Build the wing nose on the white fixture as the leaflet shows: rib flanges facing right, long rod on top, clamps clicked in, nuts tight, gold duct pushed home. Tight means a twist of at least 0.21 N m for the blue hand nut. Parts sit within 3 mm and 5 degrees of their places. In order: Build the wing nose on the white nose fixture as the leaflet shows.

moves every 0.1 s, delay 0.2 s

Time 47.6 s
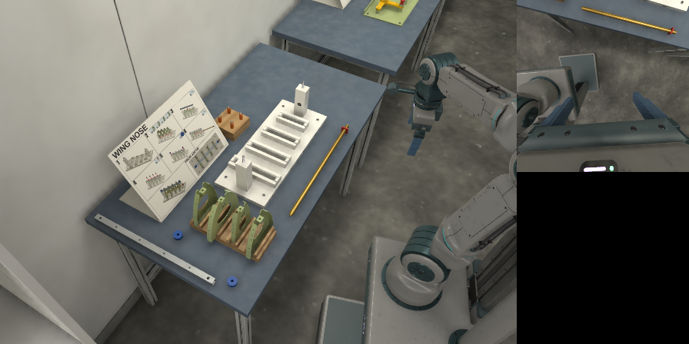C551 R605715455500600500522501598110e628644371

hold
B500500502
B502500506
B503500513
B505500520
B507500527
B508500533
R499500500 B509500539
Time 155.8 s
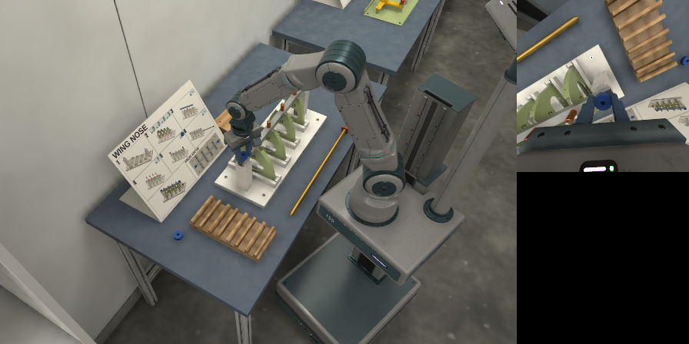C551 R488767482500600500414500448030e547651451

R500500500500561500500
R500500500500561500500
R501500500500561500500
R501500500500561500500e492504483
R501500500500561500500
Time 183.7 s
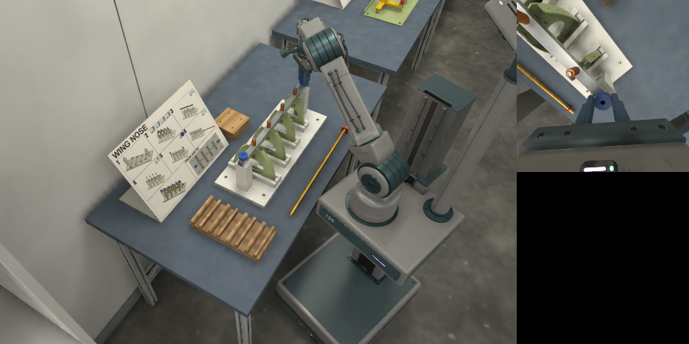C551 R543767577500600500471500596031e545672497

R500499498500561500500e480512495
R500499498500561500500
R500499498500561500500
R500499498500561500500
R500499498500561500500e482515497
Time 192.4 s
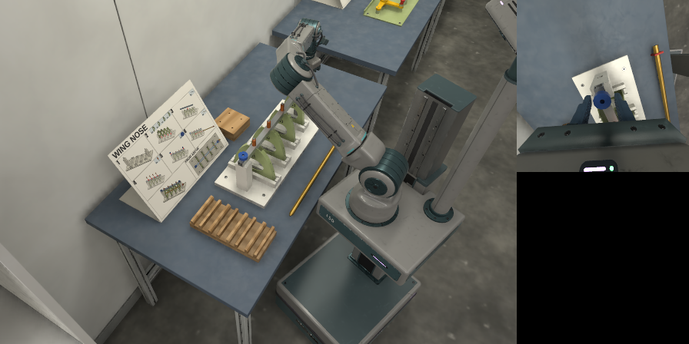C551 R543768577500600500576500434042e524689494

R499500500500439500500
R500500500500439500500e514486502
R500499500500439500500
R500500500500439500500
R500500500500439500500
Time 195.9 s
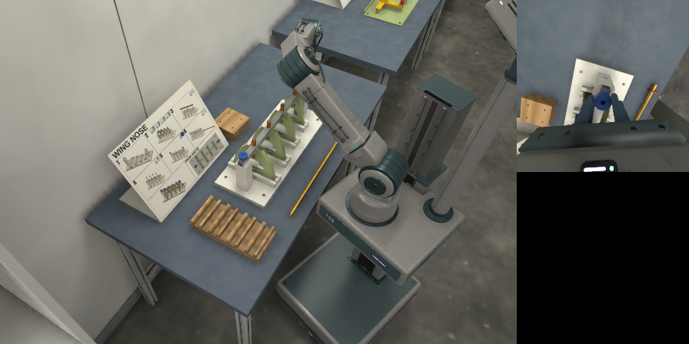C551 R543768578500600500597500474030e527686494

R499500498500542500500
R499500498500530500500
R499500498500524500500
R499500498500523500500
R499500498500523500500e495508500
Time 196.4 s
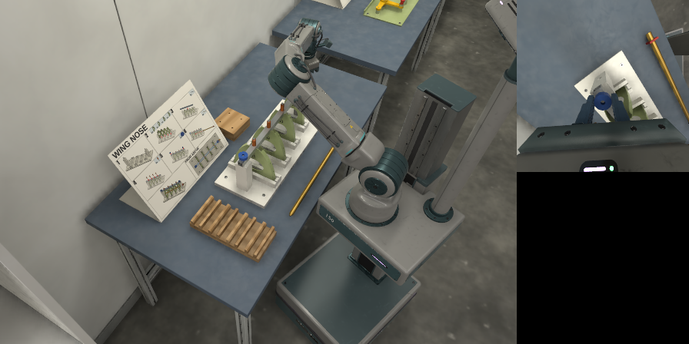C551 R544768578500600500544500410030e522692494

R499500498500523501500
R499500498500523501500
R499500498500522500500
R499500498500517500500
R499500498500511500500
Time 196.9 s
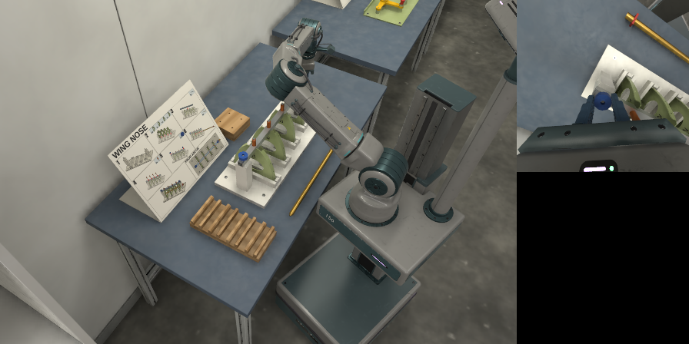C551 R544768578500600500503500400030e520696494

R500500499500500500500
hold
hold
hold
hold
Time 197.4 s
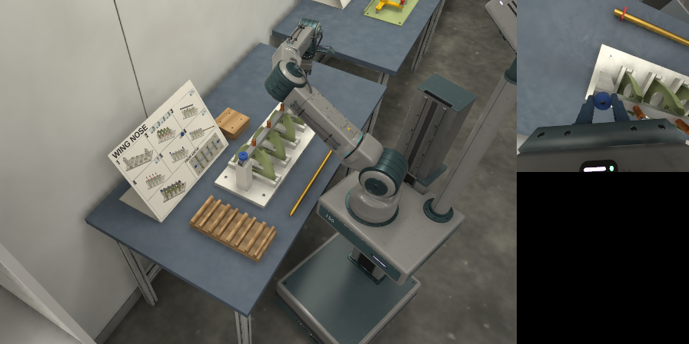C551 R544768578500600500489500401030e519696494

R500500499500500500500
R500500499500504500500
R500500499500509500500
R500500499500512500500
R500500499500512500500
R500500499500508500500
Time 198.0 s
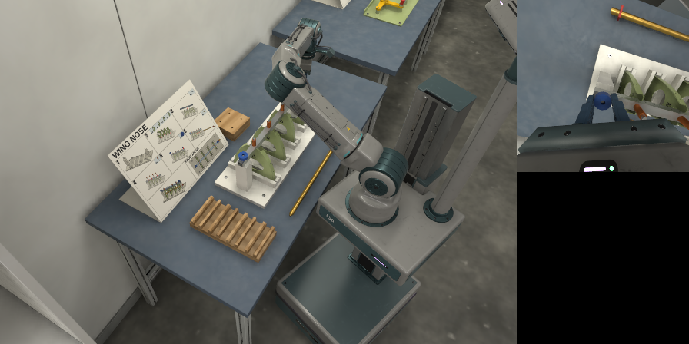C551 R544768578500600500482500402030e519696494

hold
hold
R500500499500502500518
hold
hold
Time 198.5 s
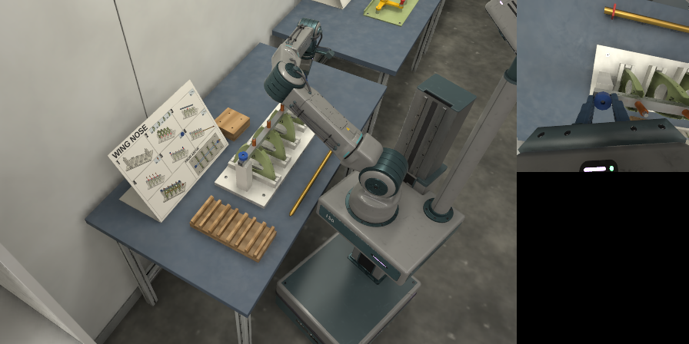C551 R544768578500600500475500403030e519697494

hold
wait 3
R500499500
R500498500
R501494500
R501488500500500500486
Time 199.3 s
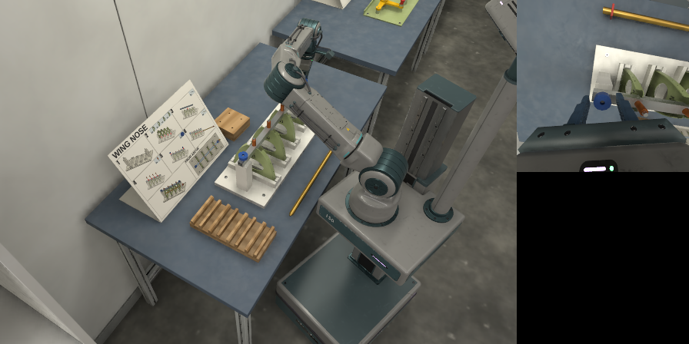C551 R544768577500600500473500404048e519697494

R500472500e504490498
R500457500e507484496
R500449500e510481496
R501451500e511482498
R500465501e508488499
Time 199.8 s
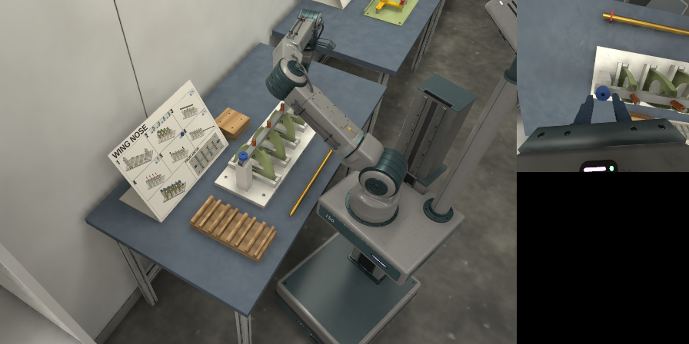C551 R543757578500600500473500404034e521693493

R500481500
R500493500
hold
hold
hold
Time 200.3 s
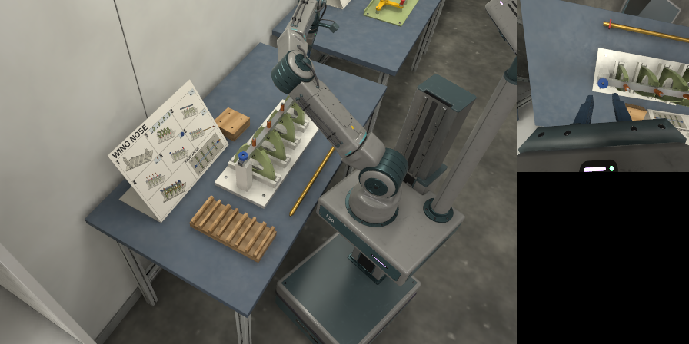C551 R544741578500600500473500404034e524687492

hold
B493500501
B482500504
B468500507
B456500508
B447500510
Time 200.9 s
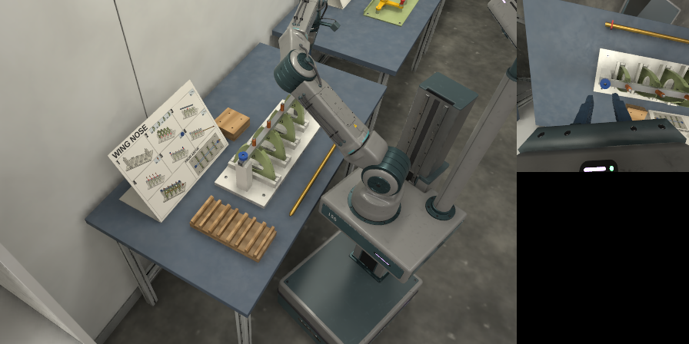C551 R546741580500600500474500403034e526687493

B440500512
B436499514
B435499515
B437499515
B442499512
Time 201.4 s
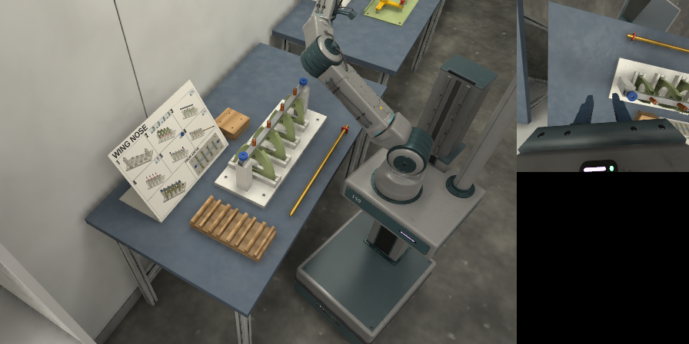C551 R562741598500600500478500402034e546687509

B450500511
B460500508
B471500507
B484500505
hold
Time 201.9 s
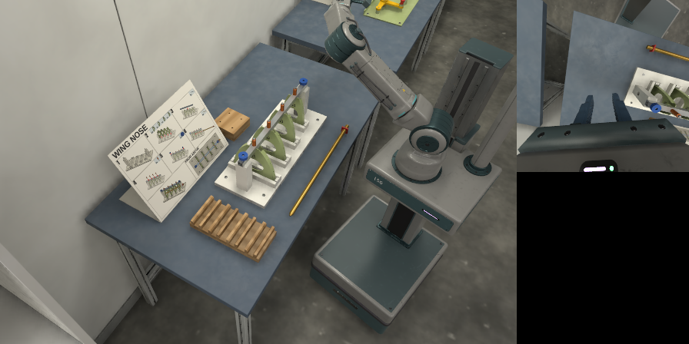C551 R577741615500600500482500402034e564687526

hold
hold
hold
hold
hold
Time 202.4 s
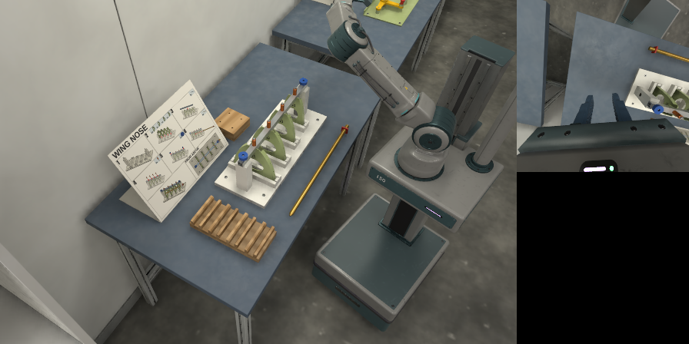C551 R578741616500600500483500402034e567687529

R500501498500497500500
R500503495500492500500
R499508487500482500500
R498514479500472500500
R497518471500462500500e495487473
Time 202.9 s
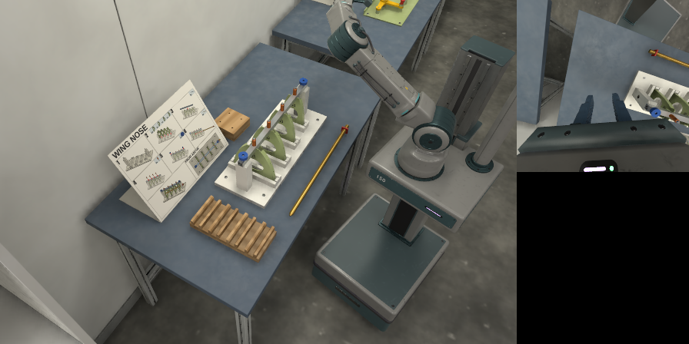C551 R577742614500600500491500400034e567686528

R497520468500456500500e497485471
R497521467500454500500e501483471
R497521467500454499500
R497521467500454499500
R497522467500454499500
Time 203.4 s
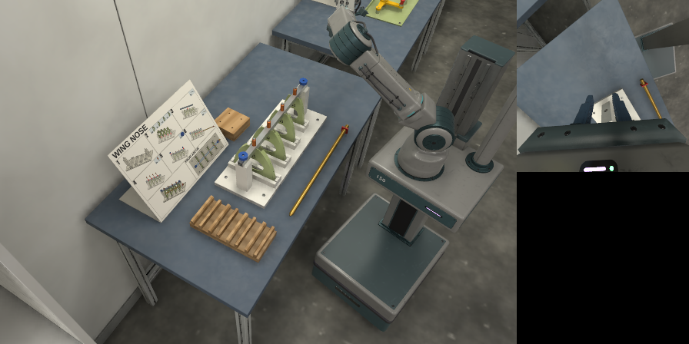C551 R576752599499600500561501420034e566679514

R498522467499453500500e512481480
R498521467499453500500
R497521467500454499500
R496522467500454499500
R497522467500454500500
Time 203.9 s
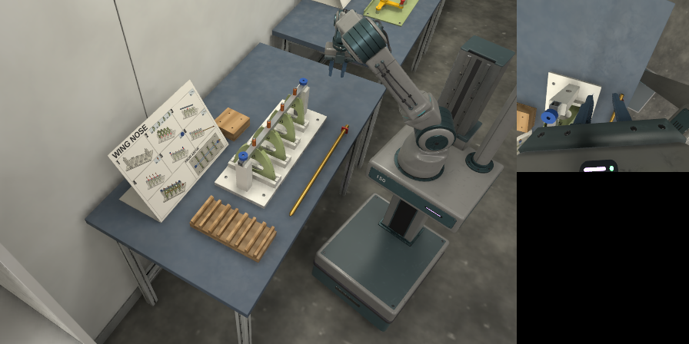C551 R575764581500600500600500494034e572668503

R497521467500454500500e517485492
R497521466500453500500e515487494
R496522466500453499500
R497522467500454500500
R497521467500454500500
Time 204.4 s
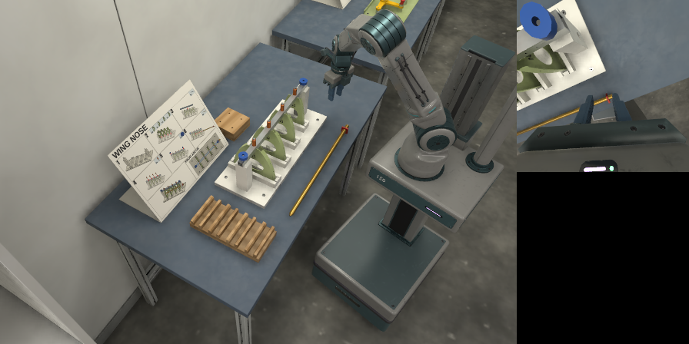C551 R573776563500600500570500571034e581660497

R497521467500454500500
R497522467500454499500
R497522467500454500500
R497522466499454500500
R497521467500454500500
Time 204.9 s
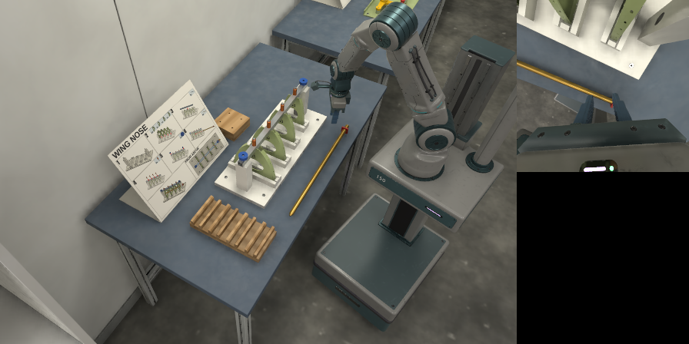C551 R572787546500600501493499600034e587655499

R496521467500455500500
R497519470500459500500
R498516475500465500500e494506507
R498511483500477500500e495504504
R499506491500488500500e498503503
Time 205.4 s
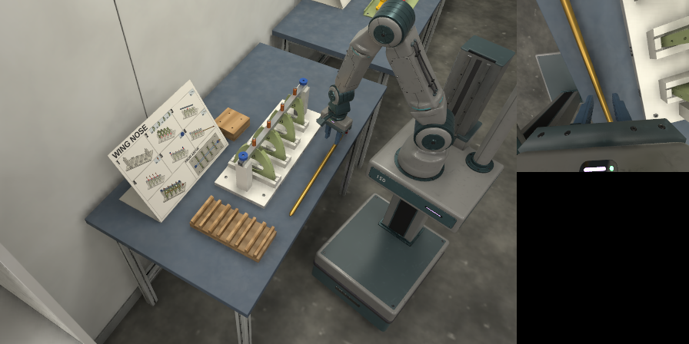C551 R570798529500600500423500564034e587656504

R500502497499495500500
hold
hold
R500506500501501500500
R501513500
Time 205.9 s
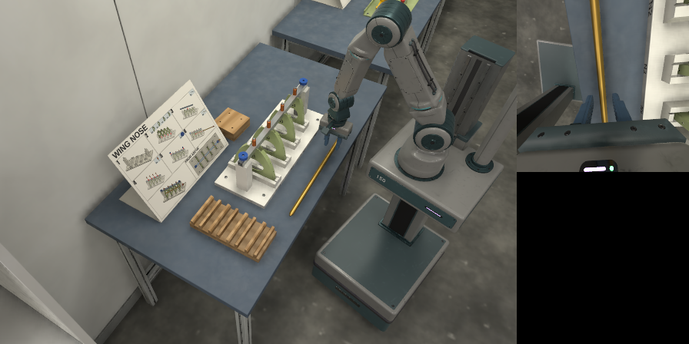C551 R570801525500600500413500550034e586658506

R502518500501500499500
R501519501
R500517500
R500514500
R500508499
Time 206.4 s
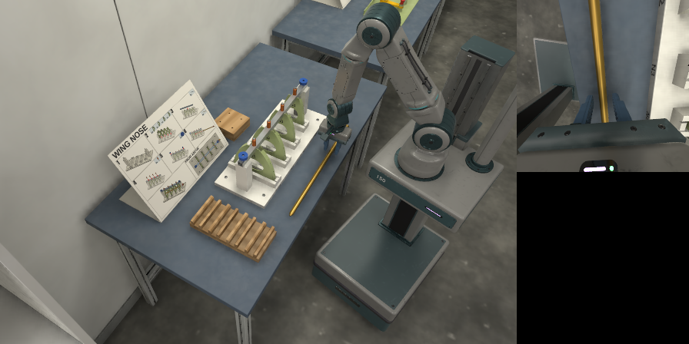C551 R571808525501600501413500550034e581662511

hold
hold
R500500500500500501466
hold
R500500501500500500500
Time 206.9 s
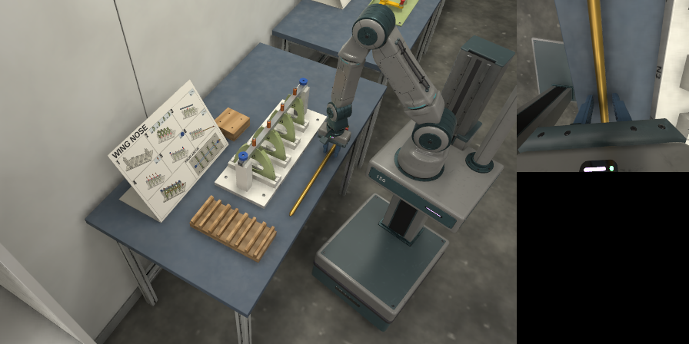C551 R571811525501600501413500550034e579665515

R500499500
hold
hold
hold
R500498500
R501496501
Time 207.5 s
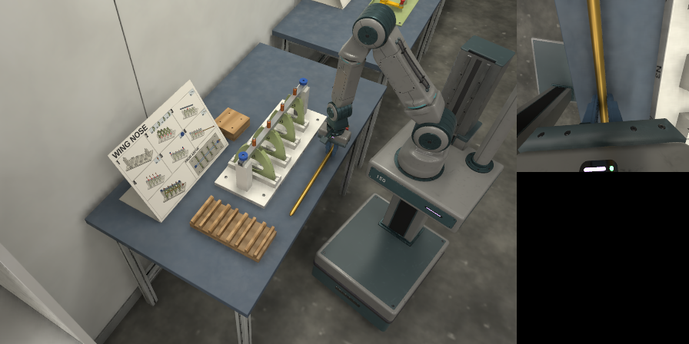C551 R571811525500600501413500550015e580665515

R503490503
R507484507
R517477519
R527474532
R534474543e532483507
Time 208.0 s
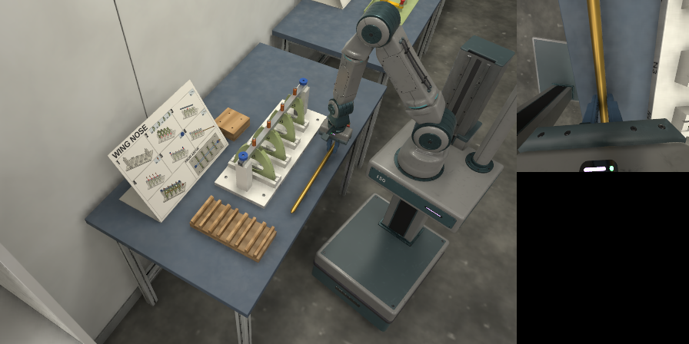C551 R572807527500600501413500550015e583662513

R536475548
R535475551
R533475554
R529474556
R526474556
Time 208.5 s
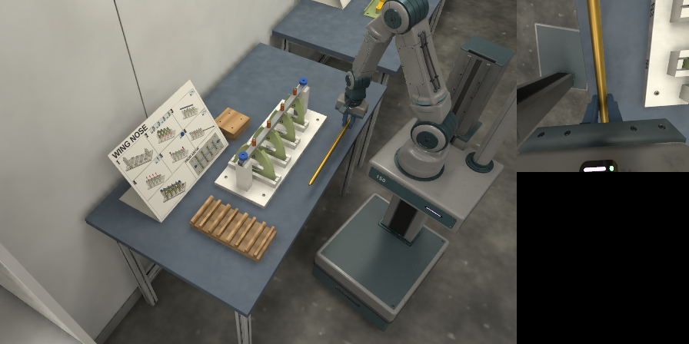C551 R588794549500600501413500550015e600654517

R523473557
R520473559
R515473559
R511473560500501499500
R507473560e495514523
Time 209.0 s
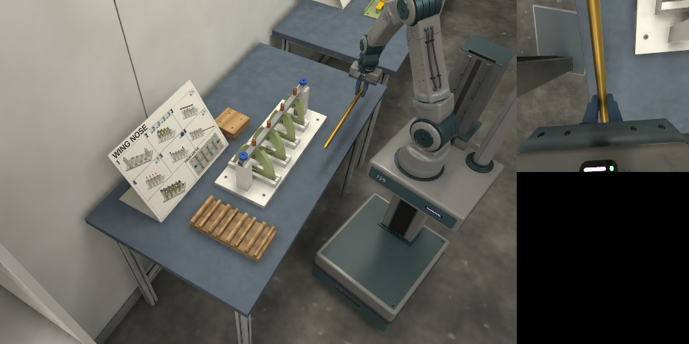C551 R601780579500600501413500550015e609653523

R503474561
R499475561
R496478562
R492484563
R488490563
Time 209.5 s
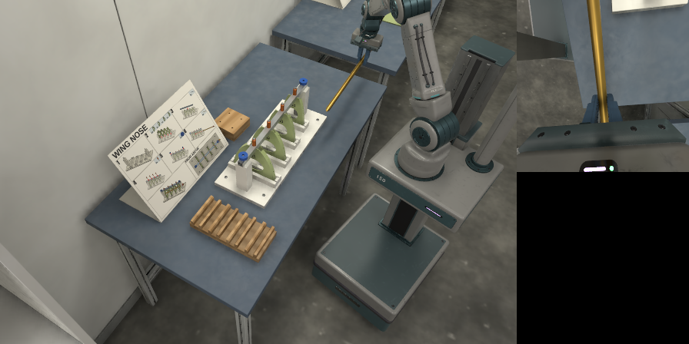C551 R604766611501600500414501550015e607661536

R485496561500500501500
R482501559
R481513553
R482524546
R486539533
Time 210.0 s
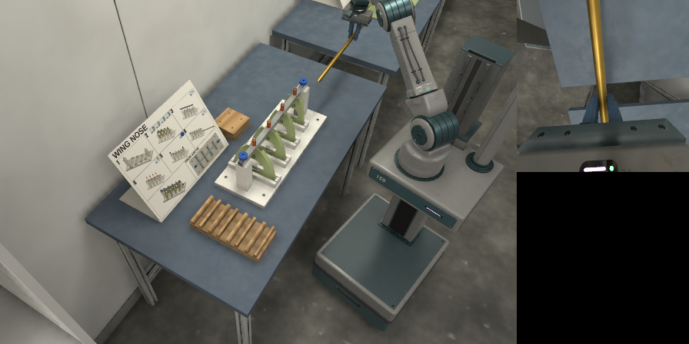C551 R597761644500600499414501550015e606683559

R491553519
R495556508
R498551503
R499537500
R500522500
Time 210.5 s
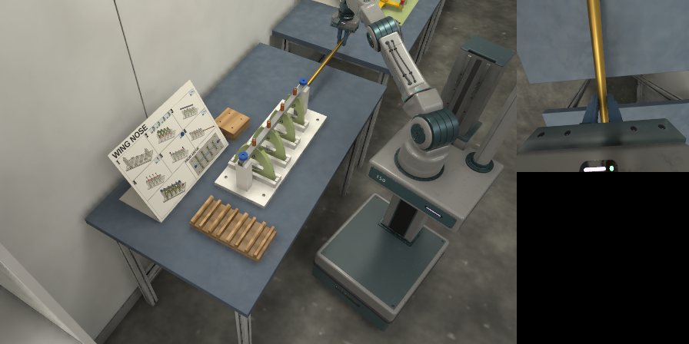C551 R591783659500600500414500550015e607711573

R500508500
R500502500
hold
R500500499
hold
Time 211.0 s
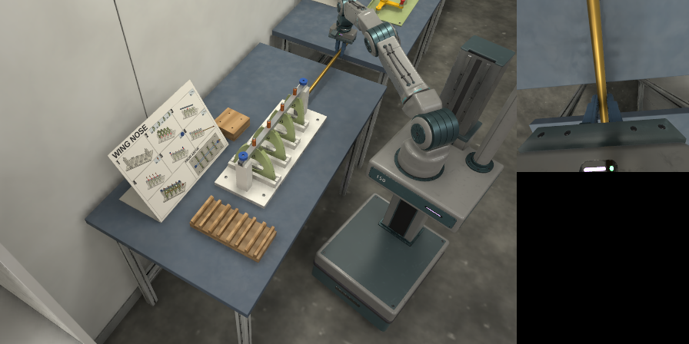C551 R591794659500600500414500551015e606716574

hold
R499499498
R499499496
R498498495
R497499495
R497499495
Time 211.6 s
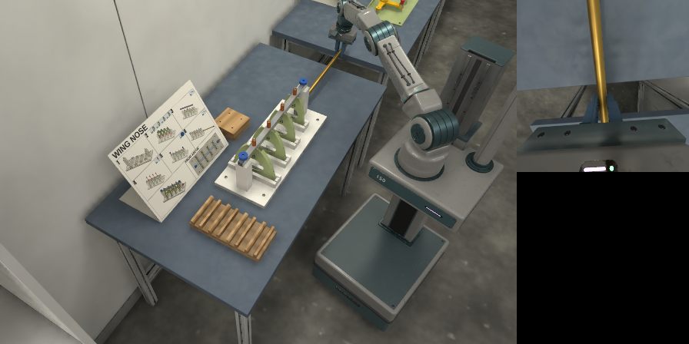C551 R591794658500600500414500551015e606714574

R498499495
R498499495
R498500495
R497499495e493496496
R497499495
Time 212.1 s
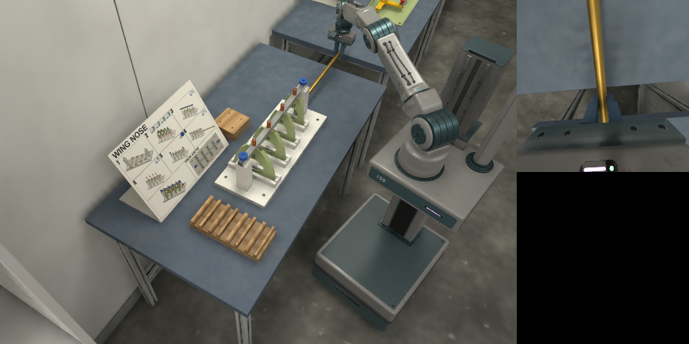C551 R590794655500600500414500551015e604711572

R496499494
R498500495
R497499495
R497500495
R498499496
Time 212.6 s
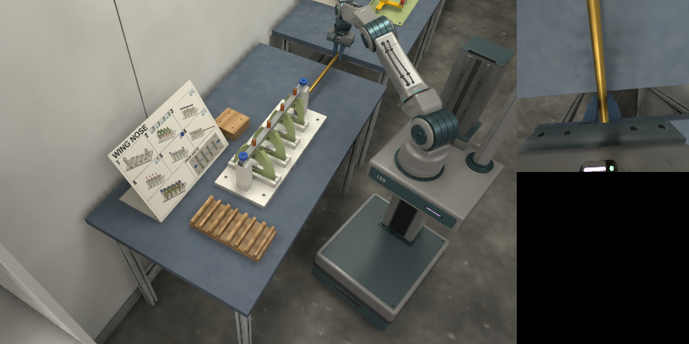C551 R588793653500600500414500551015e601708570

hold
R500499499
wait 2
R497500496
R494500490
R489499482
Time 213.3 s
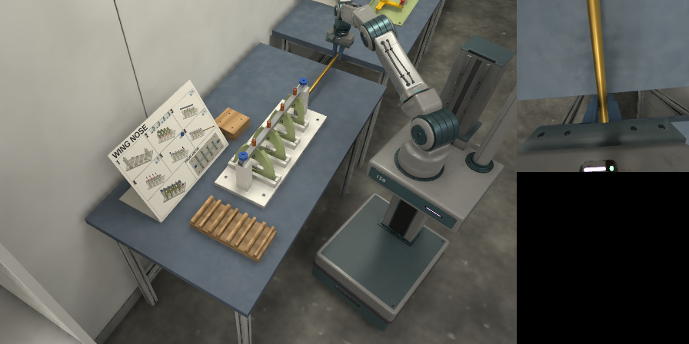C551 R587793651500600500414500551015e600706569

R485499474
R480499467
R477500462
R476500460
R476499460
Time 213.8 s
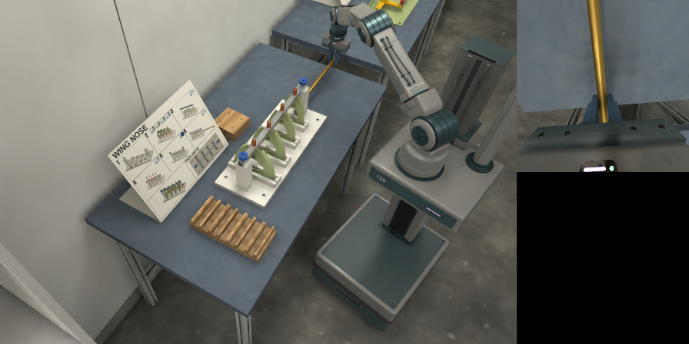C551 R581794641500600500414500551015e595697562

R476499460
R475499459
R475499459
R475499459e485485474
R475499459
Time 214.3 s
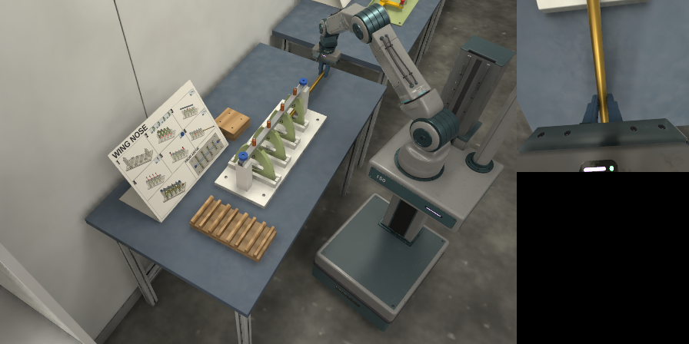C551 R568794619500600501414500551015e587685549

R476499459
R479499465
R484499473498500501500
R490499484
hold
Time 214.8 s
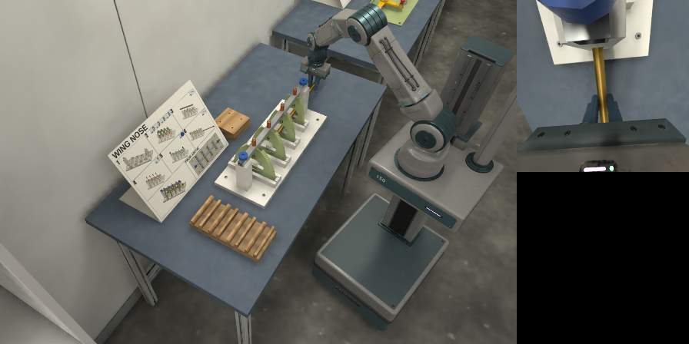C551 R556794599501600501414500551015e580678536

hold
hold
R500499500500500500519
hold
hold
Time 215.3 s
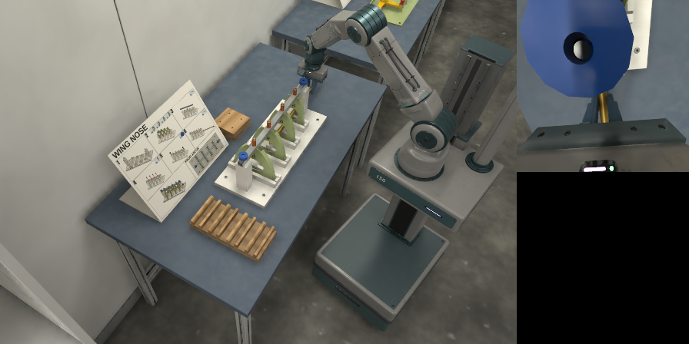C551 R553794595500600500414500551015e579677534

hold
hold
hold
hold
hold
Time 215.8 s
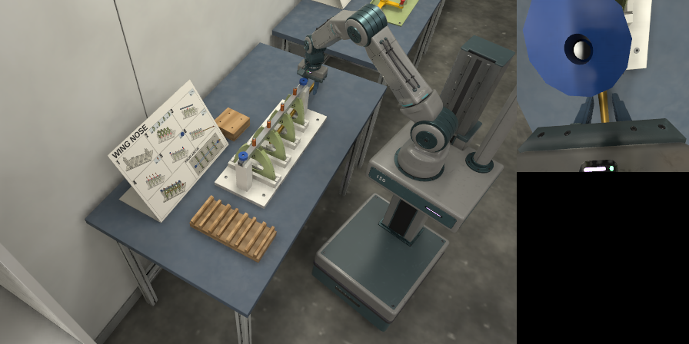C551 R553793595500600500414500551034e579677534

R500499500
R500495500
R500489500
R501480501
R503475505498500501500
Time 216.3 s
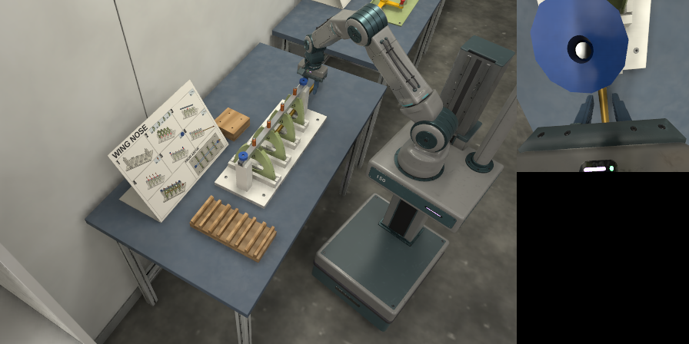C551 R553792595500600500414500551034e580676534

R509480514494500503500
R515489524490500506500
R522495536486500508500
R525498542484500510500e525531551
R527500546482500511500
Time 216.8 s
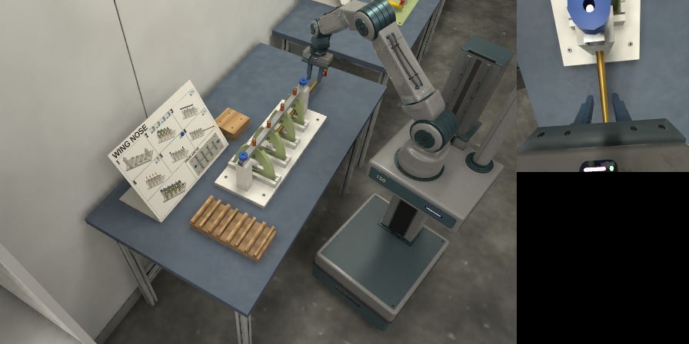C551 R558783602494599490414500550034e586674538

R526500544483500511500
R524500538485500509500
R518502529488500507500
R511507518492500505500
R505509508
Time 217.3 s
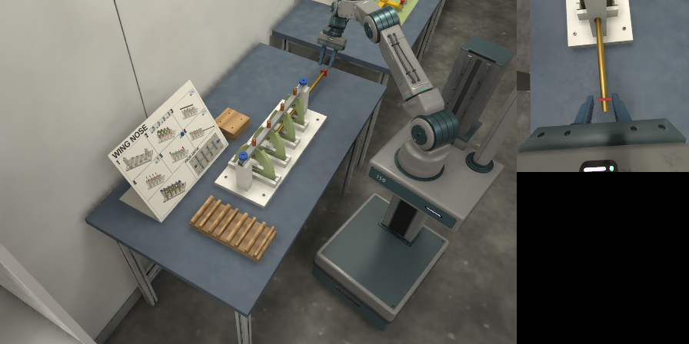C551 R571782624478590461413500550034e601696565

R501506502499500501500
hold
hold
hold
R498508499
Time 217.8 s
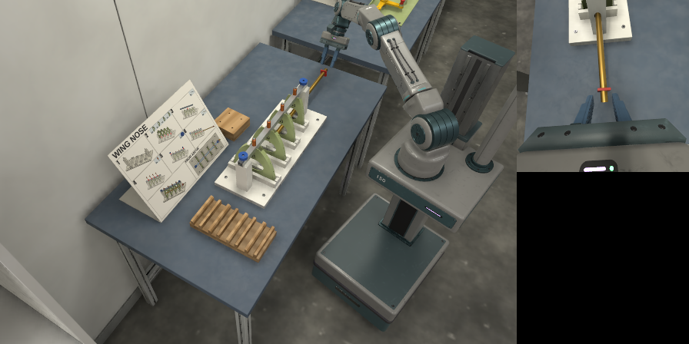C551 R573785628475586456413500550034e605707571

R497517498
R497521498
R499518499
R500511500
R501504501500501500500
